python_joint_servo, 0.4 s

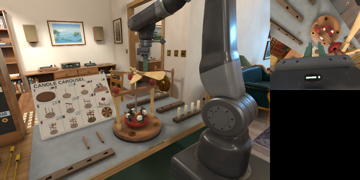R joints -6 19 83 1 76 138, 507 -11 1185, 3 2 -100, -75 67 -1, 19. Torso joints 531. Base. Camera -129 443 1319, 82 -49 -31, -53 -85 -4
arm.servo_j([-0.113, 0.335, 1.449, 0.017, 1.328, 2.408])
arm.gripper.move(0.019)
torso.move(0.531)
base.move(0.000, 0.000, 0.000)

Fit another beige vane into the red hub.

arm.servo_j([0.018, 0.516, 1.350, 0.001, 1.265, 1.740])
arm.gripper.move(0.023)
